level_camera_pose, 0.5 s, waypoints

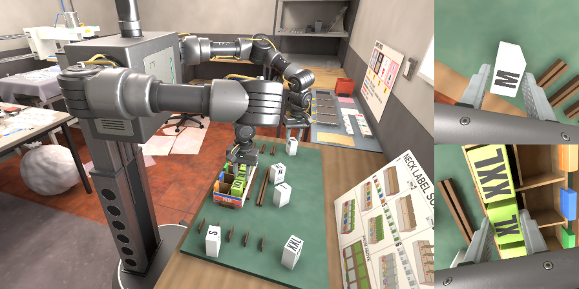R 86 559 703, 0 100 0, -94 0 34, 33. L 357 558 979, 0 100 0, -100 0 -10, 42. Base. Camera 648, -1 51 86, 100 1 0
R521640426500600500406500534033 L589639495500600500400500490042 B500500500

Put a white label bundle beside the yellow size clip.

R522639426500600500406500534048 L589638495500600500400500490024
